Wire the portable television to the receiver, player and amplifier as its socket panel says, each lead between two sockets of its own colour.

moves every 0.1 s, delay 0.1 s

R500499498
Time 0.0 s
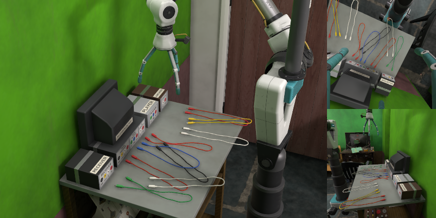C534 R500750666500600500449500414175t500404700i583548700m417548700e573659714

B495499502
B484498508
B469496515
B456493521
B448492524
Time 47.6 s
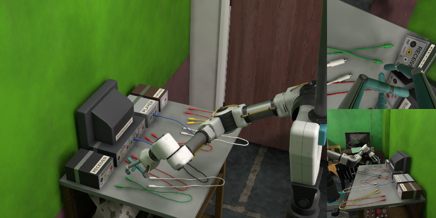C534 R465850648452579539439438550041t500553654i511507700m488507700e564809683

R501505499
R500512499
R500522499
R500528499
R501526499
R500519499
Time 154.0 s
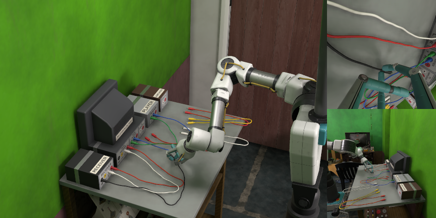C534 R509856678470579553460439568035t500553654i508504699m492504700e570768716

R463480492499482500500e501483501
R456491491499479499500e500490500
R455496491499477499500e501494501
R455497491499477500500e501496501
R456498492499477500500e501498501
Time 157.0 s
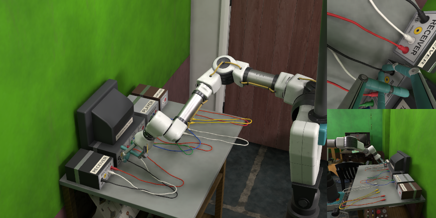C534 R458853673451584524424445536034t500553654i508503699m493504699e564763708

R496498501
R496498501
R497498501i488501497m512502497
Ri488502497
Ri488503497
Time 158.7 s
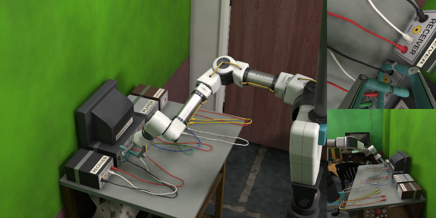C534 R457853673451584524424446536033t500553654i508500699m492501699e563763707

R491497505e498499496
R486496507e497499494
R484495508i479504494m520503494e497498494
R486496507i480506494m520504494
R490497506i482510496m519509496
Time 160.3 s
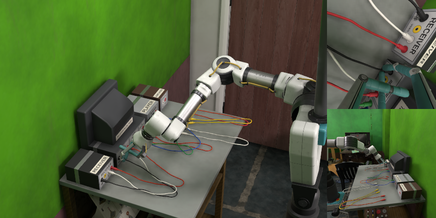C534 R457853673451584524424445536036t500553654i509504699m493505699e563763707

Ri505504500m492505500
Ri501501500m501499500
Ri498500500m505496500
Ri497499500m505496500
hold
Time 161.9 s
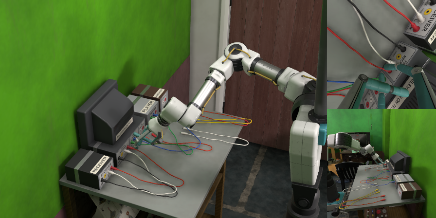C534 R473846689449583522424444533041t500553654i512506699m488507699e577757724

R543499546500492501500
R543499547500492501500
R543499547501491501500
R543499547501491501500e565502530
R543499547501491502500
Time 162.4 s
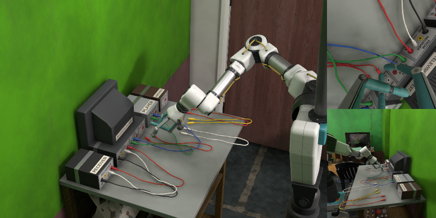C534 R491846709445582516421443523041t500553654i512506699m488507699e602757741

R542499546500491502500e570509522
R543500547500491501500e570512517
R543499547500491501500e568510512
R543499547500491502500e569509508
R543499547501492502500e565511503
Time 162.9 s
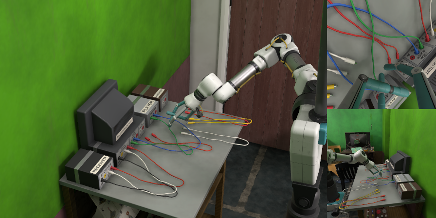C534 R509846729441581509420441513041t500553654i512506699m488507699e632760750

R542499547501492502500e562509500
R542498547501493501500
R542501546500493501500
R539503544500495501500
R537506540500496501500
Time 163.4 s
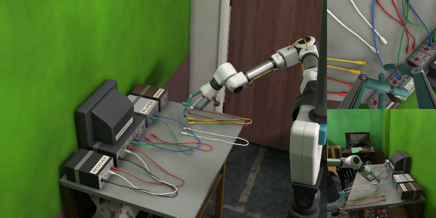C534 R527846749439579502421439503041t500553654i512506699m488507699e658763750

R529509530
R520509521
R511506511
R505502504501500499500
hold
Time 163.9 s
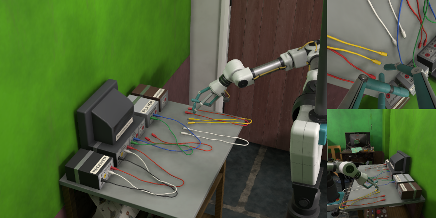C534 R537850760438579500421438501041t500553654i512506699m488507699e669766748

hold
hold
hold
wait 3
R501505497500502500500
R501512496500505500500
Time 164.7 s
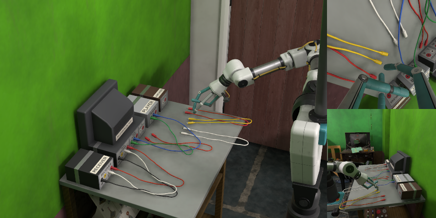C534 R537850760439579501421439501041t500553654i512506699m488507699e669766748

R501522496500507500500
R500527496500508501500
R500526496
R501519496500503500500
R501510497
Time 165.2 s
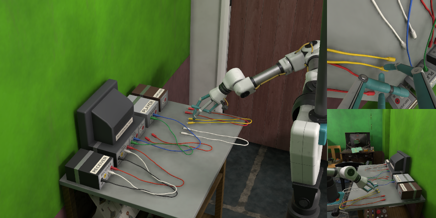C534 R537860760439579506421439508041t500553654i512506699m488507699e667767748

hold
hold
R500499499
hold
hold
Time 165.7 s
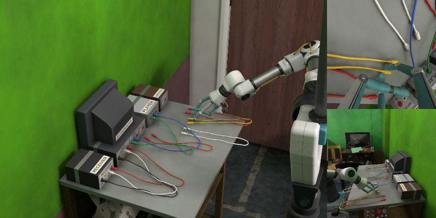C534 R538862759439579507421439509041t500553654i512506699m488507699e666767749

hold
Ri493497499m506496499
hold
Ri493497499m506496499
Ri493496499m507497499
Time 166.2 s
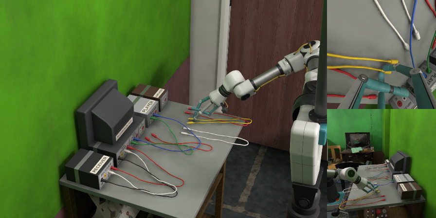C534 R537862759439579506421439509036t500553654i508505699m491505699e666767749

Ri493496498
Ri492495497m508497498
Ri490495496m510497497
Rm511497496
Ri489496496m512498496
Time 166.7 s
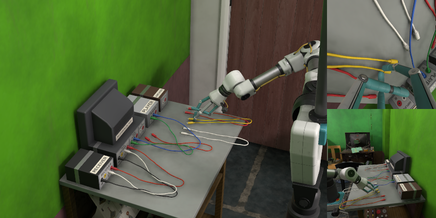C534 R537861759439579507421439509034t500553654i508503699m492504700e666767749

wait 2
R501499499
hold
R500498499
R500496498
R500490498
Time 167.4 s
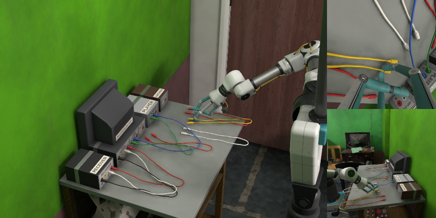C534 R537861760439579506421439509034t500553654i508503700m492504699e666767749

R500481498
R499467496
R495458490
R483462477500502500500
R472474463500503500500
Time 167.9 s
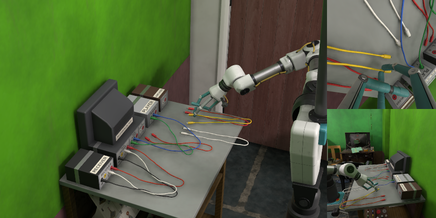C534 R537854759439579507421439509034t500553654i508502699m492503699e668766748

R463486453500504499500
R460494449500505499500
R459497447500505499500
R459498447500506500500e443498503
R459498447500506500500e440498500
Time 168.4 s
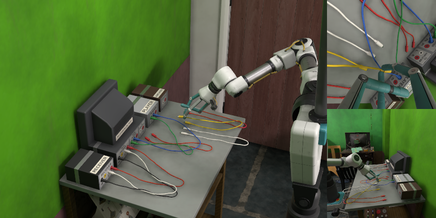C534 R522846741441580510421440514034t500553654i508502699m492503699e652765751

R460498447500507500500e437500496
R460499447500507499500e434502492
R459498448500507499500e433501488
R459498448500507500500e434502484
R460499447500507500500e435501480
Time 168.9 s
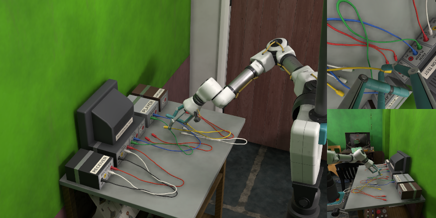C534 R505846720443581516422441522034t500553654i508502699m492503699e624765749

R460498447500506500500
R460498447500506499500
R459498448500506499500
R459499447500506499500e441503463
R459499448500505500500e444502460
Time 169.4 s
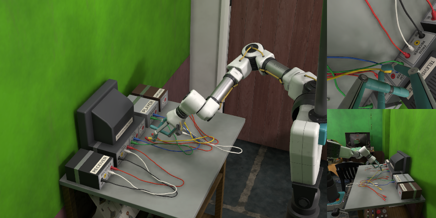C534 R487846698446581521424442529034t500553654i508501699m492503699e596765738

R460500449e449503459
R463507457500502500500
R467514467
R475517480
R484515489
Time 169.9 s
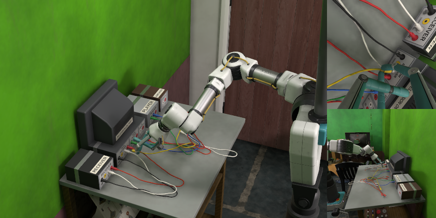C534 R472848680448582523425443533034t500553654i508501699m492503699e575768721

R492509495
hold
hold
hold
R496499501500503499500
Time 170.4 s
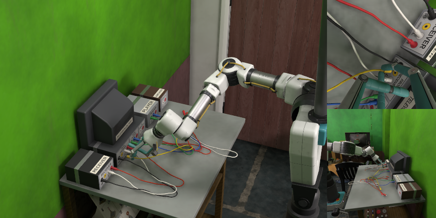C534 R466853677447582523425442533034t500553654i508501699m492503699e571771718

R492499502499507498500
R489499502499509498500
R489498502499509498500
R491498502500507499500
R493498502500504499500e494498492
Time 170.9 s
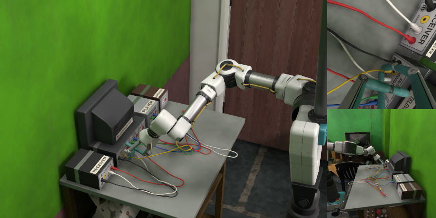C534 R462853678452583527427445541034t500553654i508501699m493503699e568771714

R495499501
R496499501
hold
hold
hold
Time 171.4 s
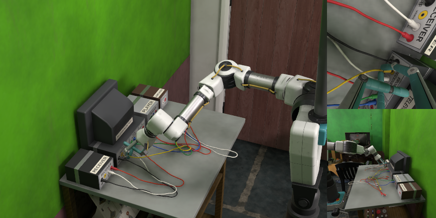C534 R461853679453584528428445543033t500553654i507499699m492502699e566771711

R497498500
R495497501
R495497501
Ri491503498m511502497
R497498500
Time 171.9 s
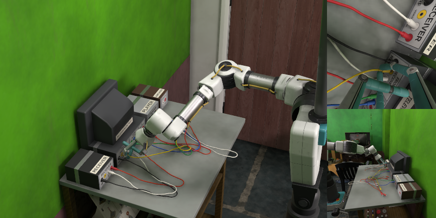C534 R460853679453584528428446543033t500553654i507497698m492500699e566771711

hold
hold
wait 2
Ri488506496m514500495
Ri486506495m520501493
Ri485505495m521502493
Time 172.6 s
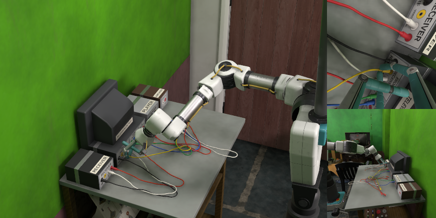C534 R459853679453584528428446543033t500553654i507497698m492500698e566771711

Ri482503494
Ri480502493
Rm517501494
hold
hold
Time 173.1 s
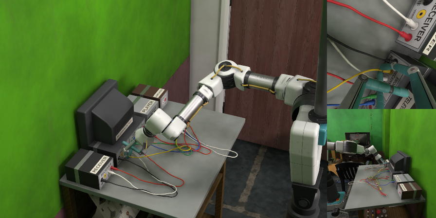C534 R459853679453584528428446543033t500553654i507497697m492500698e566771711

hold
R494497502
R490496505
R485495507
R483495509i483506495m518504495
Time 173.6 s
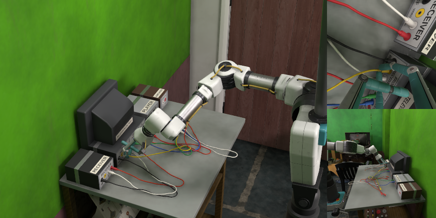C534 R458852680454584528428446543035t500553654i506494696m491497697e566771710

R486496507i484508496
Ri486512498m517510497
R498498502
R504499498e502499503
R507500496e503499504
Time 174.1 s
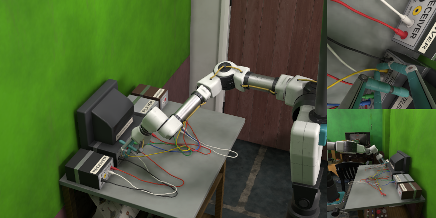C534 R456852681454584528427446543038t500553654i506490695m491494696e565771709

R508500495
hold
R503499498
hold
Ri485503495m516501495
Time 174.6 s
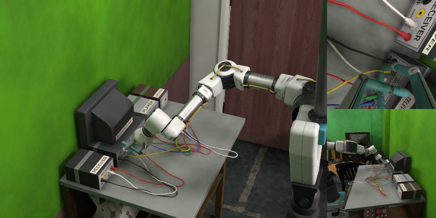C534 R459853680453584528428446543033t500553654i507500698m492503698e566771710

Ri484502495
Rm516500495
Ri510506500m493504500
Ri512507499m490506500
Ri511506498m487507499
Ri505503500m494504500
Ri497500502m503499501
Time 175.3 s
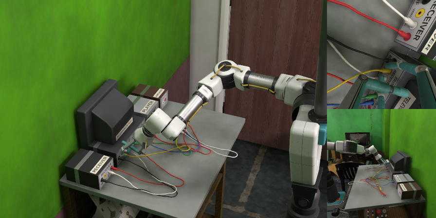C534 R459852680453584528428445543049t500553654i518506696m482510697e566770711

Ri495499503m510495503
Ri495498501m510494502
Ri497499500m505497500
Ri498500500m500500499
Rm499501498
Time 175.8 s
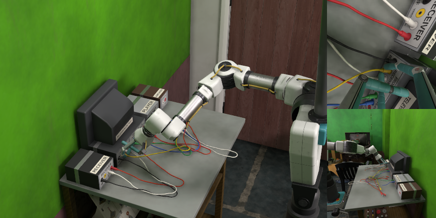C534 R459853680453584528428445543040t500553654i512506699m490506700e566771711

Rm498502498
Rm499501499
Rm500500501
hold
R501497498i500501501
R502491498
R506484499
R516476505
R527472513e518483525
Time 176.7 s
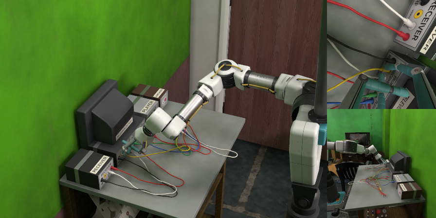C534 R459851679453584528428445543041t500553654i512507700m489507699e566770711

R538476524500503500500e527484533
R546484533500506500500e532489536
R549491537500510500500e534494535
R551494539500513499500e534496532
R550495539500515499500e534497529
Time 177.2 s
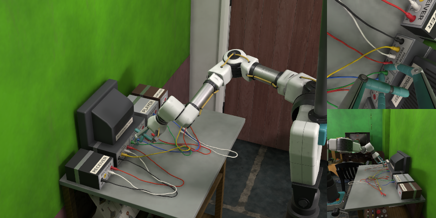C534 R475842690454583531431445547041t500553654i512507700m489507699e578764725

R550495539500517499500e533497526
R550495539500518499500e533498524
R549495539500518499500e534498523
R549495539500518499500e536499522
R549495539499518499500e536499520
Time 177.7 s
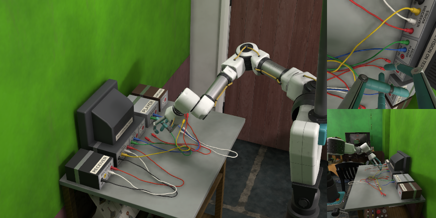C534 R497841708463584540444446562041t500553654i512507700m489507699e593762736

R549495539499517499500e539499520
R549495539500516499500e541499519
R547495538500514499500e543499518
R544494535500511499500
R535495528500508499500
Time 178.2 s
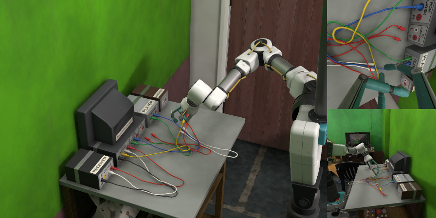C534 R516839724474585546458447574041t500553654i512507700m489507699e610762745

R525497520
R514498510
hold
hold
hold
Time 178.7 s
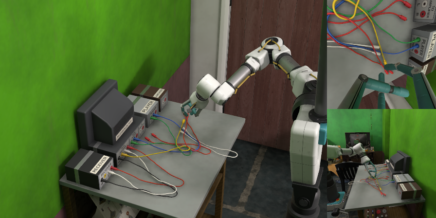C534 R529838734478585548465448577041t500553654i512507700m489507699e620762748

R499502503501501500500
R496505507501503500500
R493508511502509501500
R490509512503514501500
R490509511503518501500e475504492
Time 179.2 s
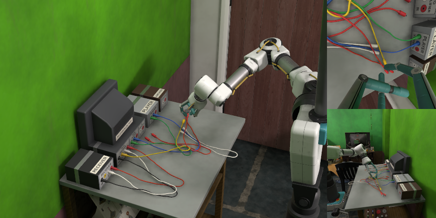C534 R527841737481584550470446579041t500553654i512507700m489507699e619763748

R490509510503520500500e471504490
R491508510504521500500e471504489
R491508509504521500500e471506488
R491508510504520501500
R491508510504520501500
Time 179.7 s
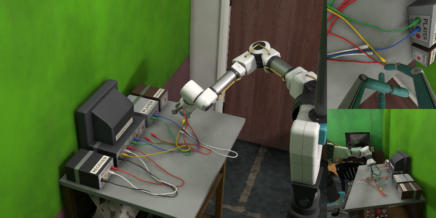C534 R524845743497582558494442582041t500553654i512507700m489507699e606765743

R491509511504520501500
R490509512503520500500
R491509512503516500500
R493508511502511500500
R496504507
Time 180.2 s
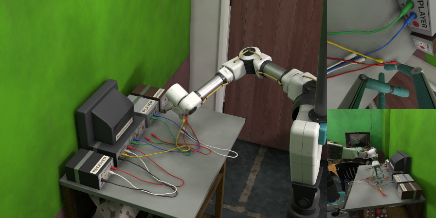C534 R521849748514579560516439577041t500553654i512507700m489507699e595769738

R499501503
hold
hold
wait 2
R501504499499499501500
R501511498497499501500
